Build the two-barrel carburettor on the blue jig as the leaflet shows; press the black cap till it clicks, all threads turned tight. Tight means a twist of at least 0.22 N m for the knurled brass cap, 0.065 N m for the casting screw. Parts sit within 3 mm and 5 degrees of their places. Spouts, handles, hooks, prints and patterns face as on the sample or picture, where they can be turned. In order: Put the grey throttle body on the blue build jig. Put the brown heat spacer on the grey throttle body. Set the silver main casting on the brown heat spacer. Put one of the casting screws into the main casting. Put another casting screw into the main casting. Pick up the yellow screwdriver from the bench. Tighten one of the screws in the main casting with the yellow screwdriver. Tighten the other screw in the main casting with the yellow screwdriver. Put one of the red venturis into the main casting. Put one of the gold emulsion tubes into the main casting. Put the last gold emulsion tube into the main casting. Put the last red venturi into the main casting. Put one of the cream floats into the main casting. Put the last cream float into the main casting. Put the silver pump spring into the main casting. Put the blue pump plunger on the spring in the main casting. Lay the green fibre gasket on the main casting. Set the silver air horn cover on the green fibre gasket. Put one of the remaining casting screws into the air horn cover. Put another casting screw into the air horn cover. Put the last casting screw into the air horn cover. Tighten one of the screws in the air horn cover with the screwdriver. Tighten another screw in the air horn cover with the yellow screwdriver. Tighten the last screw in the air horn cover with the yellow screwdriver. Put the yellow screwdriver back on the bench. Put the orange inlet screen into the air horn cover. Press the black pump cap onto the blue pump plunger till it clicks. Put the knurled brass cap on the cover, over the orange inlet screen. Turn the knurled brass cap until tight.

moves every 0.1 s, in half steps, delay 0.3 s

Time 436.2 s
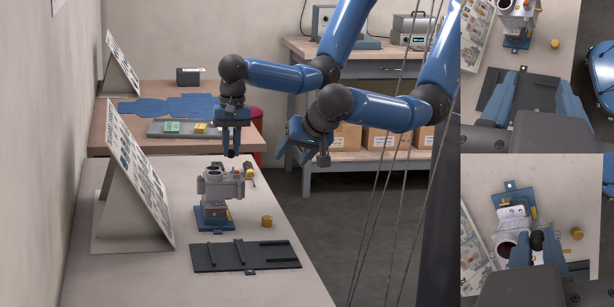C517 R506639713500600500599500512017e571591758 L539619646469571563595526518050e619590658

R500506498
hold
hold
hold
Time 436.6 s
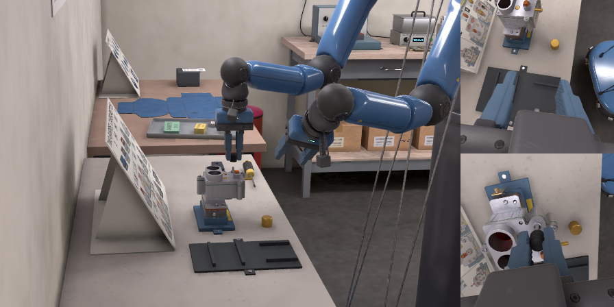C517 R507641709500600500599500512017e571590757 L539619646469571563595526518050e619590658

R500510500
R500520500
R502520500
R502516500
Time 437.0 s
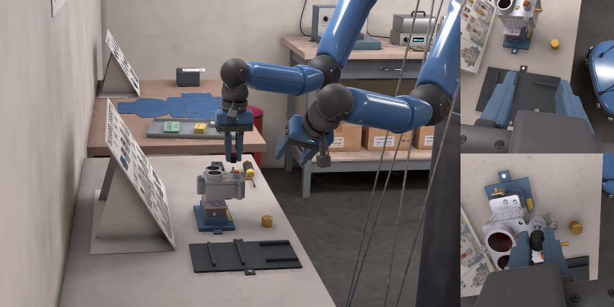C517 R507642709500600500599500512017e571590757 L539619646469571563595526518050e619590658

R500510500
hold
hold
hold
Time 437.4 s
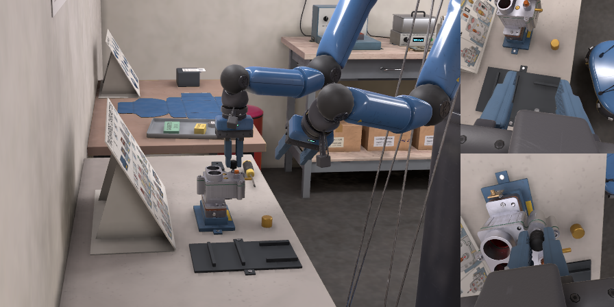C517 R507646709500600500599500512017e571590757 L539619646469571563595526518050e619590658

R500504502
R500510500
R502512500
R502510500
hold
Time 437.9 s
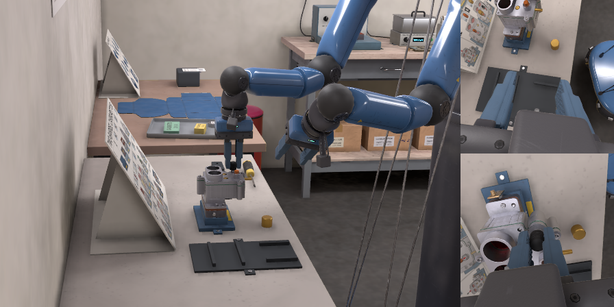C517 R507647709500600500599500512017e571590757 L539619646469571563595526518050e619590658

R500502500
hold
hold
R500508500
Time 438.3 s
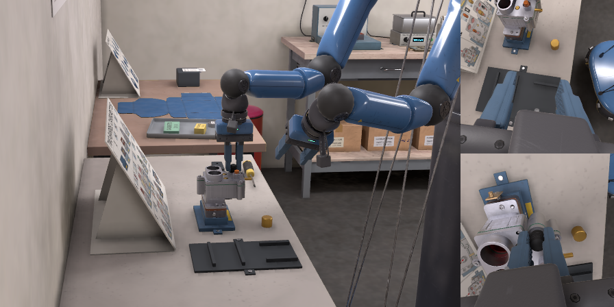C517 R507648709500600500599500512017e571590757 L539619646469571563595526518050e619590658

R500512500
R498516500
R498520500
R498524500
R498526500
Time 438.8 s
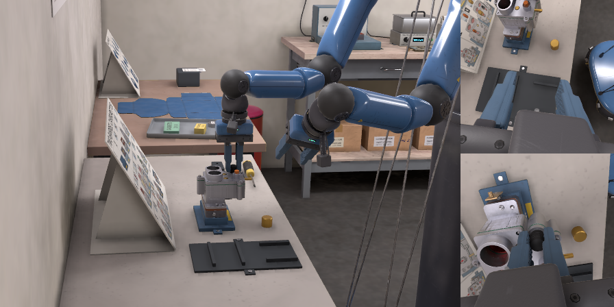C517 R507649709500600500599500512017e571590757 L539619646469571563595526518050e619590658

hold
hold
R498520501
R498514500
R498508500
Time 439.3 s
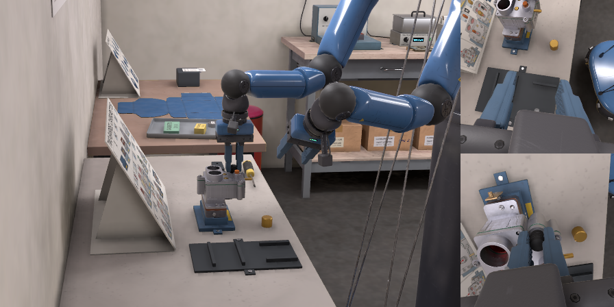C517 R507649709500600500599500512017e571590756 L540619647469571563595526518050e619590658

R500502500
R500502500
hold
hold
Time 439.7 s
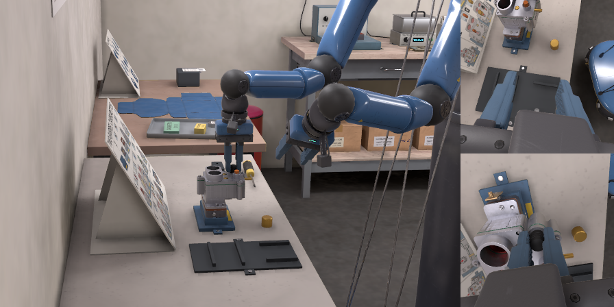C517 R507649709500600500599500512017e571590757 L539619646469571563595526518050e619590658

R500500500
R500496500
hold
hold
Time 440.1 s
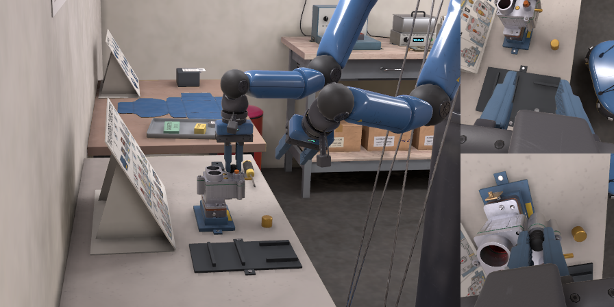C517 R507649709500600500599500512017e571590757 L539619646469571563595526518050e619590658

hold
R500496500500500500510
R500496500500500500507
hold
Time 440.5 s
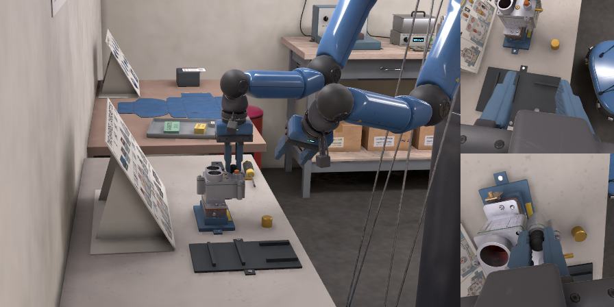C517 R507649709500600500599500512017e571590757 L538619646469571563595526518050e619590658

hold
R502496500
R502482500
R500466500
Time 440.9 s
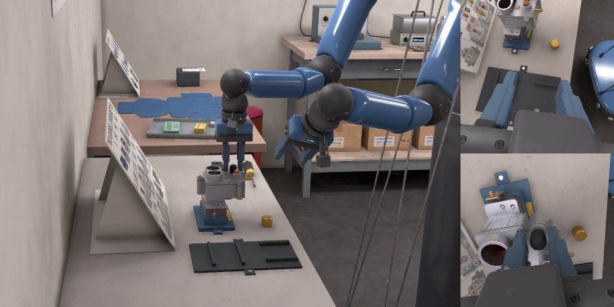C517 R507648709500600500599500512027e571590757 L539619646469571563595526518050e619590658

R500464500
R501470502
R501478502
R500486500
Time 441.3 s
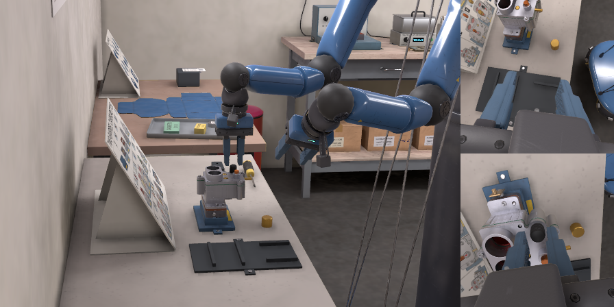C517 R507642709500600500599500512024e571590757 L539619646469571563595526518050e619590658

R500492500
R500494500
hold
hold
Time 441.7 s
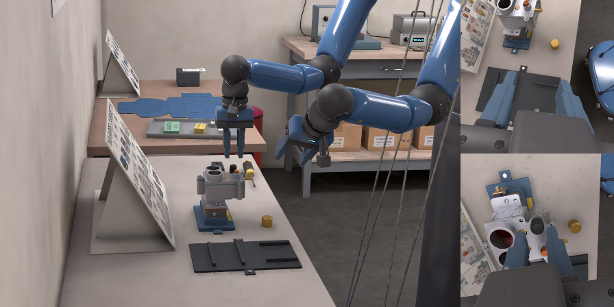C517 R507639709500600500599500512024e571590756 L539619646469571563595526518050e619590658

hold
R523498481500476500520
R548500463500450500500
R563504452500428500500
R566512448500410500500
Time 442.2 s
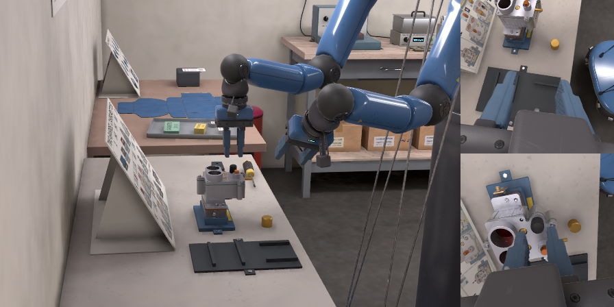C517 R508639708500600500599500514024e571590756 L539619646469571563595526518050e619590658

R558538457500400500500
R546564466500396500500
R533578475498398500500
R523580483498406500500
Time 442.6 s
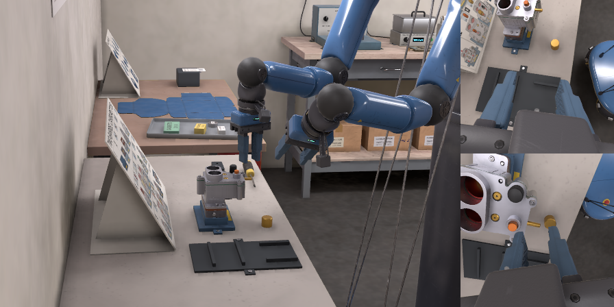C517 R521641698500600500574500568043e578592754 L539619646469571563595526518050e619590658

R517568488500426500500
R513550491500450500500
R508532494498470500500
R505518497498484500500
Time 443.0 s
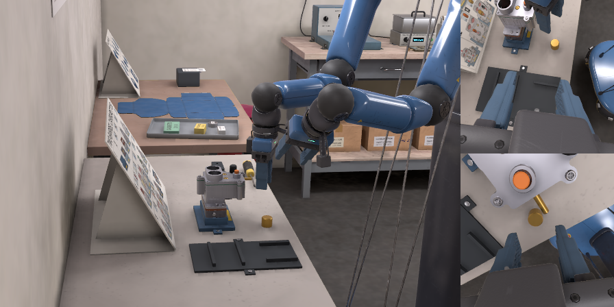C517 R528658693500600500510500600044e580592753 L539619646469571563595526518050e619590658

R505510497500492500500
R502506499500496500500
R500502500500498500500
hold
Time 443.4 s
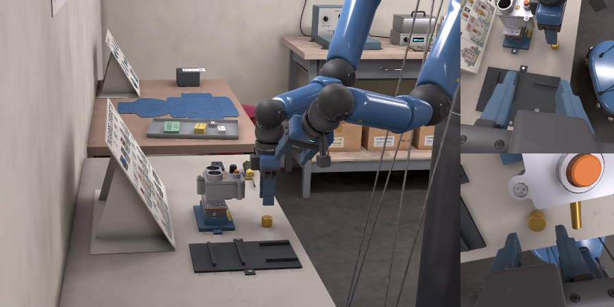C517 R530664691500600500489500599044e580592752 L539619646469571563595526518050e619590658

hold
R502520500
R502540500
R502548500
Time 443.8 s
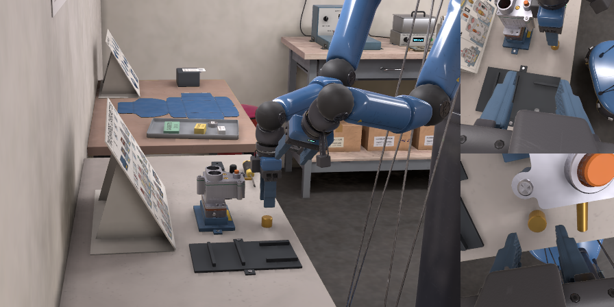C517 R530665691500600500487500599044e580592752 L539619646469571563595526518050e619590658

R502544500
R502538500
R500530500
R500514500
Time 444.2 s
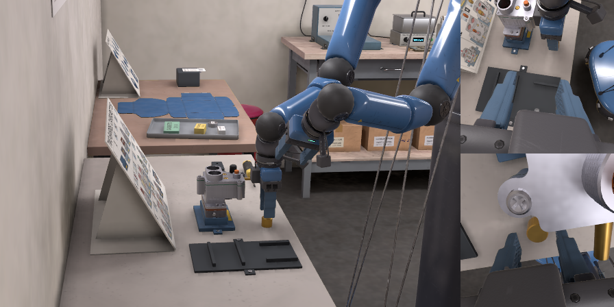C517 R530673691500600500487500599044e579591750 L539619646469571563595526518050e619590658

hold
R502500500
R502500500500500500460
R500500500500500500460
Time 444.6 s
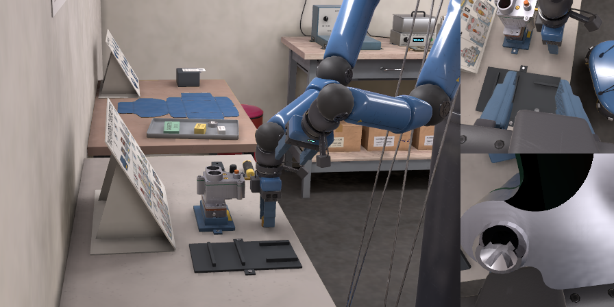C517 R530678691500600500487500599044e577590748 L539619646469571563595526518050e619590658

R500500500500500500460
hold
R500500500500500500470
hold
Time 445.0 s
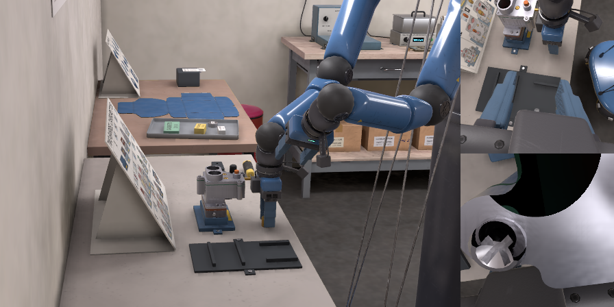C517 R530679691500600500487500599037e577589748 L539619646469571563595526518050e619590658

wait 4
R500490500
R500476500498494501500
R496452499494472509500
R494428499488448516500
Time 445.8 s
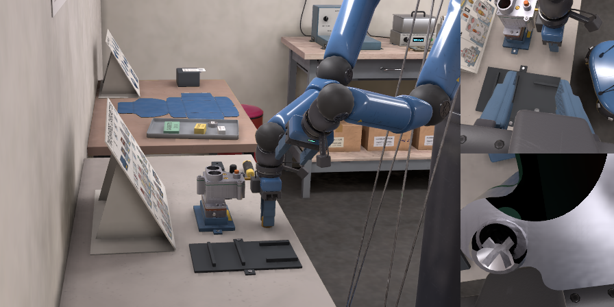C517 R530679691500600500487500599027e577590749 L539619646469571563595526518050e619590658

R492412498489426518500
R490406500493412521500
R487408501499406522500
R487412501503404521500
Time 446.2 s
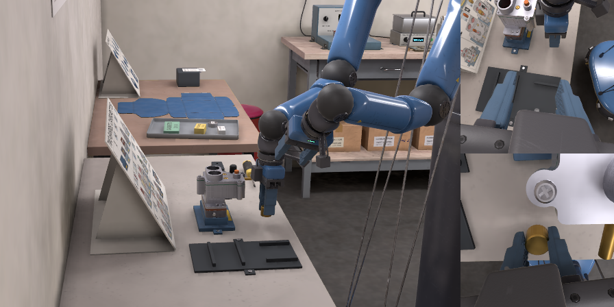C517 R529669691494600494467503594027e582594755 L538619646469571564595526518050e619590658

R488414499507402520500
R489416501511402521500
R491418502513402522500
R491418502516400520500
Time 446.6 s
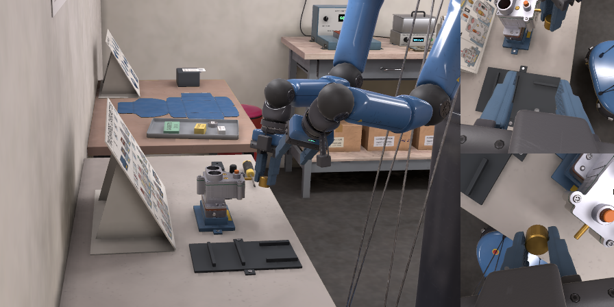C517 R527646691485598484410493543027e587596761 L539619646469571563595526518050e619590658

R489418503517400516500
R484422504519402515500
R478432507517408515500
R470446511517416513500
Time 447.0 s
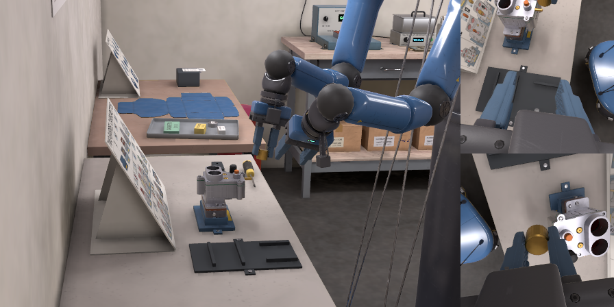C517 R525628691483597482408478468027e584595758 L539619646469571563595526518050e619590658

R464480514517422508500
R461520515517424506500
R466554514517418504500
R470574513520412503500
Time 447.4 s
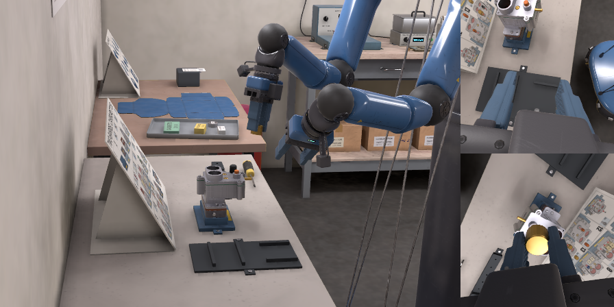C517 R519615693485598484451479416027e577592754 L539619646469571563595526518050e619590658

R479582511519414498500
R485578511518424494500
R490558508514444493500
R495538505508464494500
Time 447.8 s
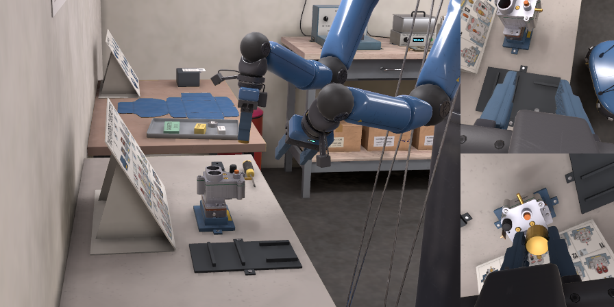C517 R512628696491599491511492401027e573590753 L539619646469571563595526518050e619590658

R497522503505480497500
R500512502502490499500
R501506502502494499500
R500504502502496499500
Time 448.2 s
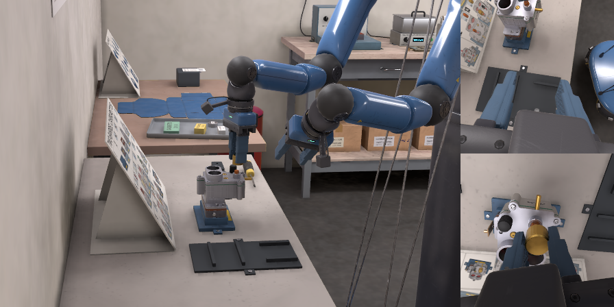C517 R510640698499600498547499412027e570588751 L539619646469571563595526518050e619590658

R500502500
hold
hold
hold
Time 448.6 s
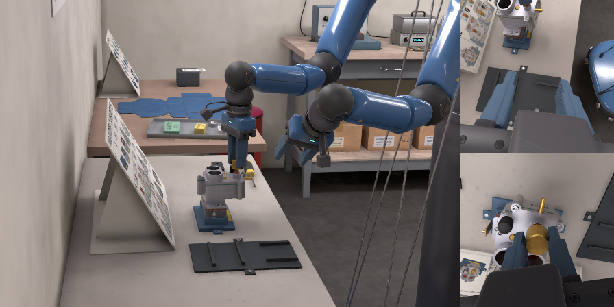C517 R509641698500600500551500414027e569587751 L539619646469571563595526518050e619590658

R502508500
R500518500
R500520500
R500516500
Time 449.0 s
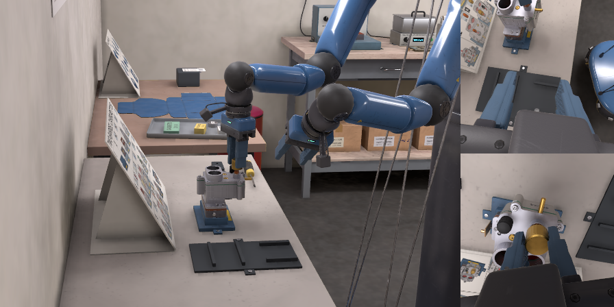C517 R509642698500600500551500414027e569587751 L539619646469571563595526518050e619590658

hold
R500502500
hold
hold
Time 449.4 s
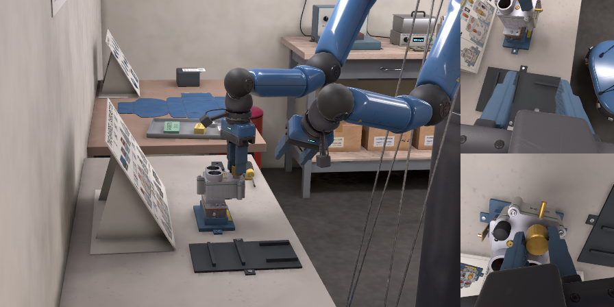C517 R509646698500600500551500414027e569587751 L539619646469571563595526518050e619590658

R501502502
R502506500
R500504500500500498500
hold
hold
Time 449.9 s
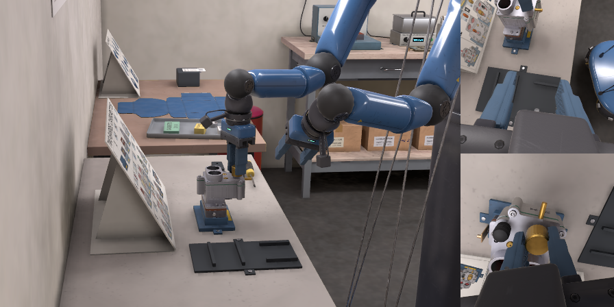C517 R509647698500600500551500414027e569587751 L539619646469571563595526518050e619590658

R500500500500548500500
R500500500500596500500
R500500500500612502500
R502500500500614500500
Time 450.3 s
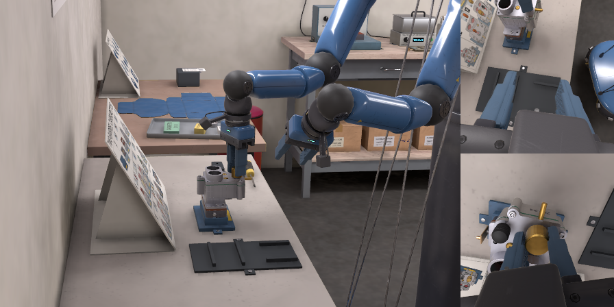C517 R509647698501600500547500411027e569587751 L539619646469571563595526518050e619590658

R500500500500614500500
R500500500500614500500
R500500500502614500500
R500500498502614500500
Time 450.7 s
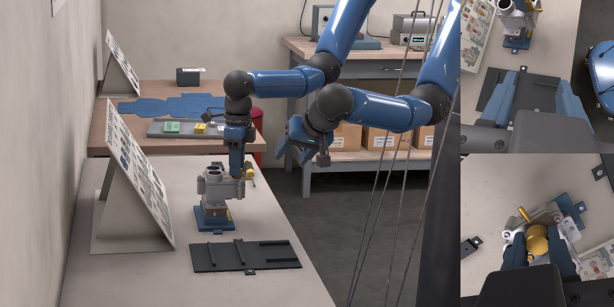C517 R509647698501600500454500411027e569587751 L539619646469571563595526518050e619590658

R500500498500614500500
R500500498500614500500
R500500498500616500500
R500500498500614500500
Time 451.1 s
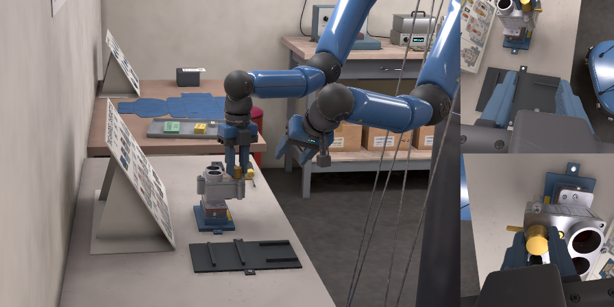C517 R509647698500600500403500477027e570588751 L539619646469571563595526518050e619590658

R500500498500614500500
R500500498500614500500
R500500500500614500500
R500500500500614500500
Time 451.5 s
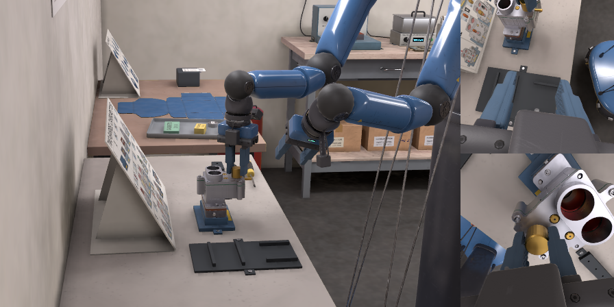C517 R510647698500600500420500560027e570588751 L539619646469571563595526518050e619590658

R498500500500616500500
R498500500500616500500
R498500500500614500500
R498500500500614500500
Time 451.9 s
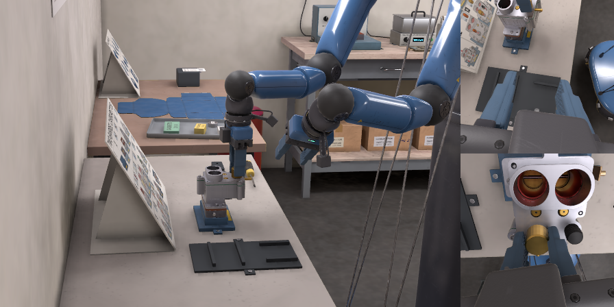C517 R510647698500600500494500600027e570588751 L539619646469571563595526518050e619590658

R498500500500614500500
R500500500500614500500
R500500502500614500500
R500500502500614498500
